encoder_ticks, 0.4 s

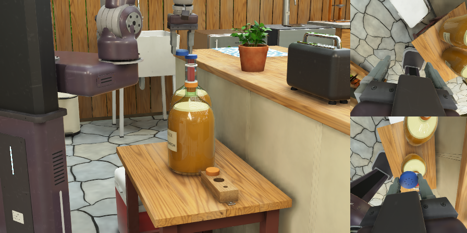R joints 6 11 5 126 8 36 -59, 375 -202 420, 6 8 -100, 73 -68 -1, 47. L joints -4 14 27 95 0 44 4, 441 164 388, 0 0 -100, 0 -100 0, 94. Torso joints 709. Base. Camera -983 -1031 615, 82 52 -26, 53 -85 -1
2113,2171,2100,3479,2140,2457,1375,47,2006,2205,2359,3129,2049,2548,2089,94,709,0,0,2048

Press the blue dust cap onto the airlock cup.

2241,2145,2111,3498,2220,2450,1182,37,2006,2205,2359,3129,2048,2547,2090,94,709,0,0,2048
